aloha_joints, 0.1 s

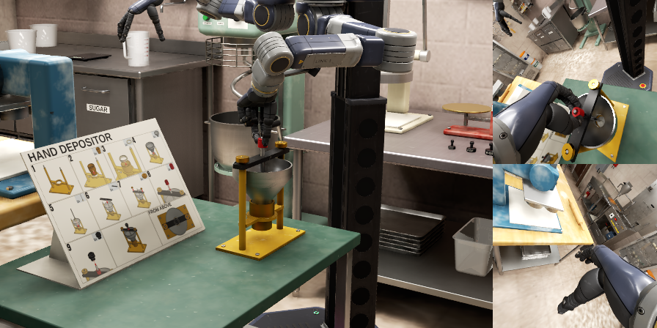R joints 61 96 -62 108 77 -89 45, 483 -238 1197, 0 0 -100, 100 0 0, 96, tips 15 -12 123, 21 106 124, 4 106 125, -13 107 122, -28 104 102. L joints 99 84 -88 85 120 -98 -99, 301 441 1030, 0 0 -100, -3 100 0, 14, tips 15 -32 124, 24 -62 125, 6 -61 125, -10 -43 56, -22 -42 51. Torso joints 643. Base. Camera 764 2041 1419, -25 -93 -26, -97 26 0
[1.722, 1.462, -1.543, 1.482, 2.100, -1.716, -1.733, 0.15, 0.015, -0.032, 0.124, 0.024, -0.062, 0.125, 0.006, -0.061, 0.125, -0.010, -0.043, 0.056, -0.022, -0.042, 0.051, 1.064, 1.672, -1.079, 1.877, 1.341, -1.561, 0.791, 1.00, 0.015, -0.012, 0.123, 0.021, 0.106, 0.124, 0.004, 0.106, 0.125, -0.013, 0.107, 0.122, -0.028, 0.104, 0.102, 0.643, 0.000, 0.000, 0.000]

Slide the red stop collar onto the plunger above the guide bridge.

[1.722, 1.434, -1.560, 1.474, 2.070, -1.702, -1.749, 0.00, 0.016, -0.043, 0.121, 0.023, -0.056, 0.124, 0.006, -0.056, 0.123, -0.010, -0.044, 0.056, -0.021, -0.041, 0.051, 1.063, 1.672, -1.079, 1.877, 1.341, -1.561, 0.791, 1.00, 0.015, -0.012, 0.123, 0.021, 0.106, 0.124, 0.004, 0.106, 0.125, -0.013, 0.107, 0.122, -0.028, 0.104, 0.102, 0.643, 0.000, 0.000, 0.000]
